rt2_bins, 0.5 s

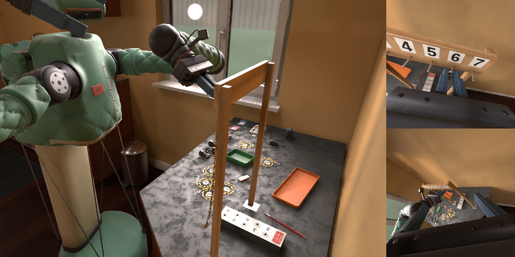R 513 -578 743, 78 37 -50, 17 -90 -40, 110. L 713 -366 546, 77 -28 -58, -34 -94 0, 13. Camera 785 -998 749, -19 88 -43, 98 22 2

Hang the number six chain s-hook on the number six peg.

0 128 128 128 128 128 128 0 133 126 126 128 128 128 255
